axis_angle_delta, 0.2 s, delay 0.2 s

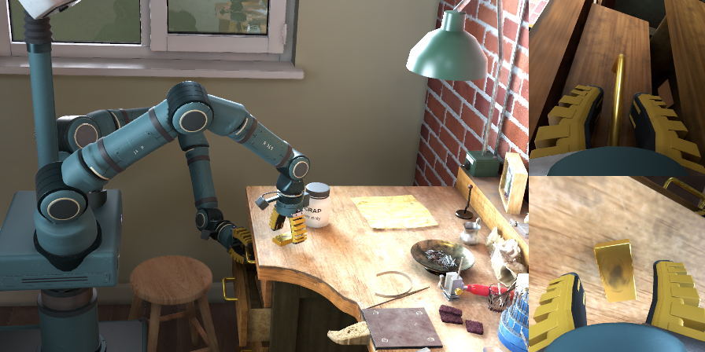R 620 -110 172, -1 0 -100, -50 87 0, 63. L 538 27 41, 51 -86 -8, -14 0 -99, 29. Camera 272 -1744 1075, 15 90 -41, 99 -15 5

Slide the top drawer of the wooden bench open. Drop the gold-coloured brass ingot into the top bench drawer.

right position: 0.0 0.0 -1.2; rotation: 0.05 -0.98 -0.20 0.1; gripper: 6.2
left position: 0.5 -1.0 0.0; rotation: 0.84 -0.22 0.50 0.1; gripper: 2.8
